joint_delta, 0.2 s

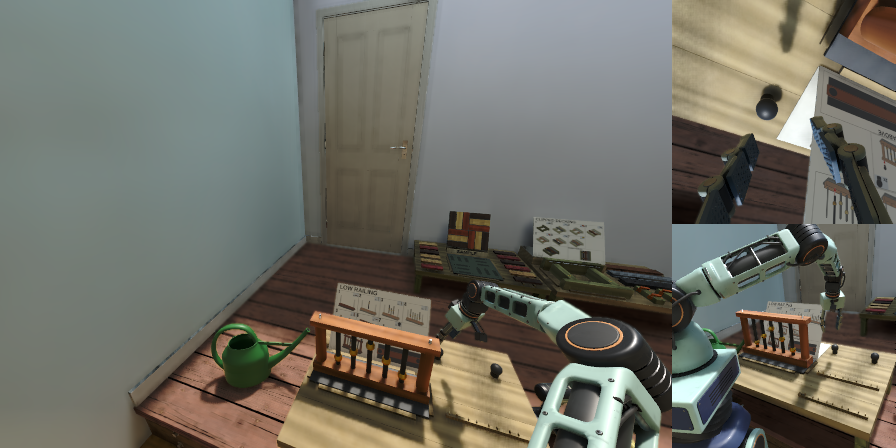R joints 65 70 53 70 -47 48 -30, 610 -367 377, 32 5 -95, -27 96 -3, 60. Torso joints 459. Base. Camera 13 124 1066, 93 -11 -34, -12 -99 0

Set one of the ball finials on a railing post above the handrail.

R485534458480497434570500 B500500500
